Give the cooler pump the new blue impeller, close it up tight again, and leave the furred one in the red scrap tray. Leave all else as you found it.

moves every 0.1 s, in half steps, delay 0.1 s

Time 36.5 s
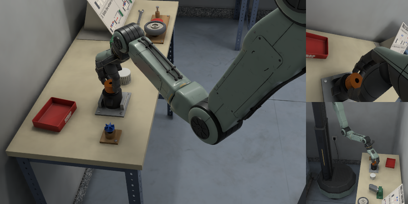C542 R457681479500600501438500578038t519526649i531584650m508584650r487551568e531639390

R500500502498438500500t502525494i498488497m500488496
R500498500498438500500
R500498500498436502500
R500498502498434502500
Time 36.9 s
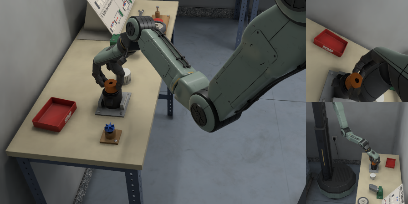C542 R457681479501600501409500541038t519526649i530584650m508584650r487551568e531636397

R500496502498430500500
R500496500500426500500
R500496502500426500500
R500494502498426500500
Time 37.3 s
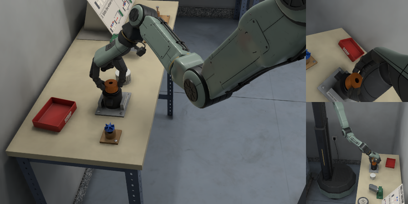C542 R457681479500600501401500488038t520526649i530584650m508584650r487551568e528629410

R500494500498432498500
R500496500498444498500
R500498498498468498500
hold
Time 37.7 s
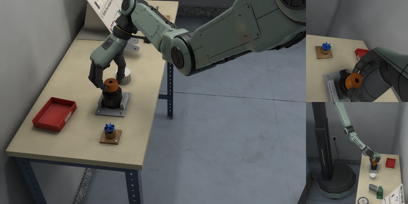C542 R457680480500600500417500444038t519526649i530584650m508584650r487551568e520614425

hold
R502498498500500500500
R500500500
hold
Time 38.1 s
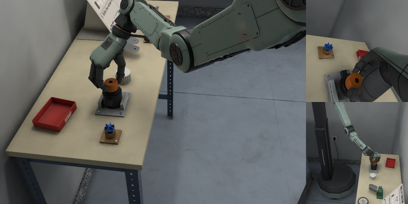C542 R457680479500600500418500443038t519526649i530584650m508584650r487551568e520614425

hold
R500486500
R500472500500502500500
R502464498500508500500t501525494m500489497
